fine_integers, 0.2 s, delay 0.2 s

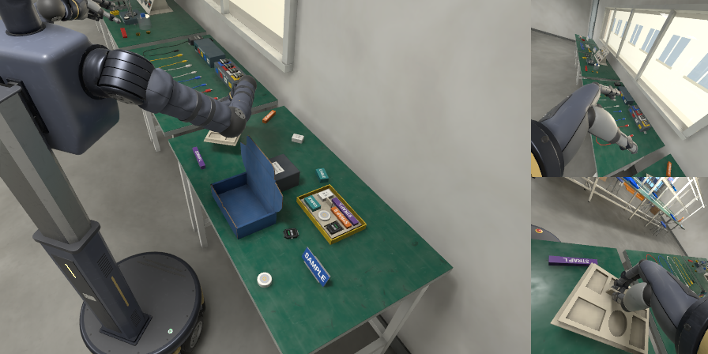R 541 -212 909, 0 5 -100, -8 100 5, 0, tips 15 40 123, 24 53 125, 7 53 125, -10 43 56, -22 42 51. L 513 150 1319, 64 -58 -50, -72 -69 -11, 96, tips 15 12 123, 23 -106 124, 6 -106 125, -10 -40 67, -21 -39 60. Base. Camera -530 -760 1753, 68 22 -69, 32 -95 1
54068,-21234,90903,1258,-31373,-747,0,1534,3973,12339,2407,5280,12548,666,5336,12470,-1003,4334,5569,-2203,4155,5078,51304,14985,131921,22624,-10449,13630,9600,1509,1229,12299,2320,-10554,12429,592,-10614,12531,-975,-4025,6654,-2147,-3928,6006,0,0,0

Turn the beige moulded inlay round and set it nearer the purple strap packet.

53956,-21060,86641,2470,-31252,-764,0,2120,7911,9912,1855,3094,11365,415,3332,11245,-1015,4357,5556,-2136,4172,5149,51311,14988,131914,22614,-10451,13631,9600,1501,1195,12310,2260,-10563,12425,549,-10616,12531,-1002,-4008,6665,-2130,-3938,6007,1,0,-3
